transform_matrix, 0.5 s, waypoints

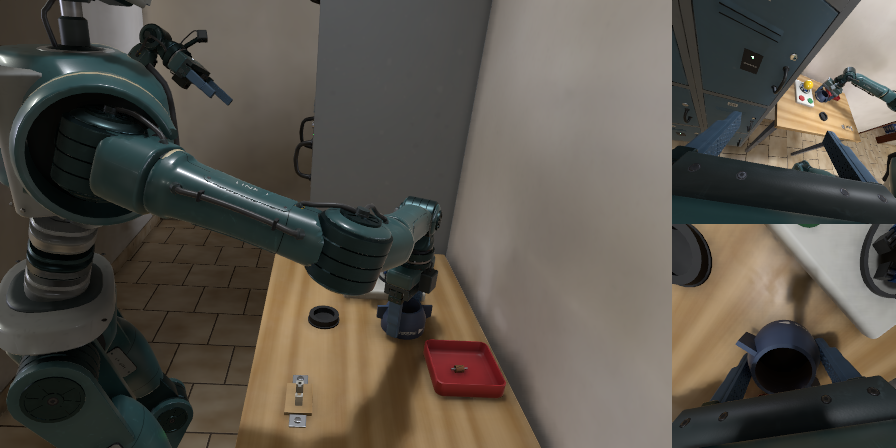R 524 -218 878, -1 0 -100, 84 54 -1, 81. L 308 366 1190, 60 -58 -55, -51 -81 29, 110. Base. Camera 67 -835 1386, 40 83 -40, 91 -41 7
right matrix: -0.541 0.841 -0.006 0.524 0.841 0.541 -0.002 -0.218 0.001 -0.006 -1.000 0.878; gripper: 0.081
left matrix: 0.616 -0.511 0.599 0.308 -0.108 -0.808 -0.579 0.366 0.780 0.292 -0.553 1.190; gripper: 0.110
base: 0.000 0.000 0.000

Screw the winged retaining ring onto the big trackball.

right matrix: -0.550 0.835 -0.004 0.525 0.835 0.550 -0.002 -0.217 0.001 -0.004 -1.000 0.938; gripper: 0.071
